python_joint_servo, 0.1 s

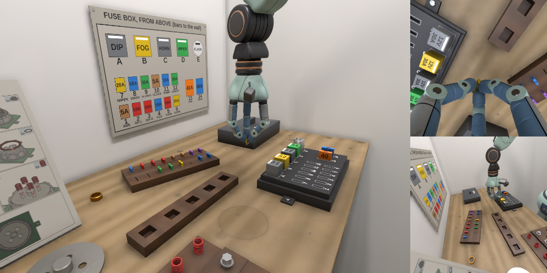R joints 27 20 110 6 42 -20, 394 -207 103, 1 0 -100, 98 -21 1, 3, tips 0 -12 146, 6 4 145, -8 5 145. Torso joints 273. Base. Camera 241 308 282, 44 -84 -31, -89 -45 -4
arm.servo_j([0.476, 0.353, 1.922, 0.102, 0.740, -0.341])
arm.gripper.move(0.003)
arm.move_thumb(0.000, -0.012, 0.146)
arm.move_index(0.006, 0.004, 0.145)
arm.move_middle(-0.008, 0.005, 0.145)
torso.move(0.273)
base.move(0.000, 0.000, 0.000)

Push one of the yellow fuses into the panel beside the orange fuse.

arm.servo_j([0.526, 0.302, 2.011, 0.102, 0.710, -0.105])
arm.gripper.move(0.000)
arm.move_thumb(0.000, -0.002, 0.141)
arm.move_index(0.003, -0.005, 0.141)
arm.move_middle(-0.006, -0.001, 0.143)
